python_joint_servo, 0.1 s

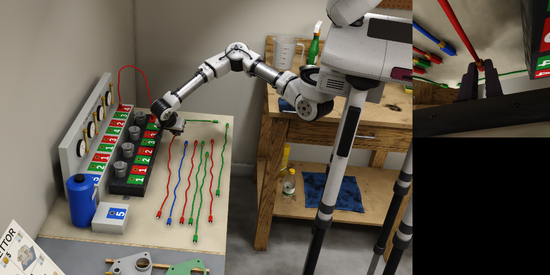R joints 29 101 -116 92 84 -98 -32, 765 -27 47, -3 -61 -79, 100 2 -6, 12. Torso joints 660. Base. Camera 166 1473 1087, 25 -80 -55, -94 -33 5
arm.servo_j([0.514, 1.768, -2.023, 1.603, 1.464, -1.704, -0.560])
arm.gripper.move(0.012)
torso.move(0.660)
base.move(0.000, 0.000, 0.000)

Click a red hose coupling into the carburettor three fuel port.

arm.servo_j([0.514, 1.744, -1.971, 1.503, 1.556, -1.747, -0.523])
arm.gripper.move(0.000)
